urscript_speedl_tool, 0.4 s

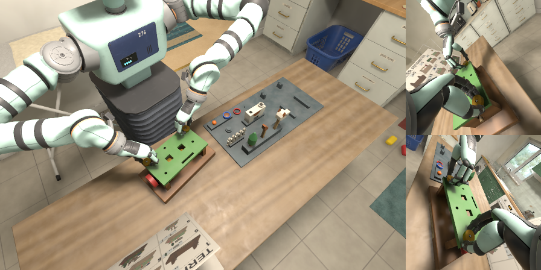R -182 579 281, 0 100 0, 99 0 -14, 22, tips 13 22 104, 20 56 105, 5 56 105. L -67 579 406, 0 100 0, 57 0 82, 21, tips 13 -23 105, 20 -56 105, 5 -57 106. Base. Camera 699, -1 84 54, 100 1 0

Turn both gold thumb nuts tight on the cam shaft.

speedl(in_tool([0.000, 0.000, 0.000, 0.00, 0.00, 0.04]), a=5) # right
rq_move(242) # right
set_thumb([0.004, 0.034, -0.011]) # right
set_index([-0.003, -0.020, -0.005]) # right
set_middle([0.000, -0.016, -0.006]) # right
speedl(in_tool([-0.001, 0.001, 0.002, -0.01, 0.00, 0.02]), a=5) # left
rq_move(250) # left
set_thumb([0.006, -0.053, -0.021]) # left
set_index([-0.002, 0.024, -0.008]) # left
set_middle([-0.002, 0.029, -0.013]) # left
set_base([0.000, 0.000, 0.000])
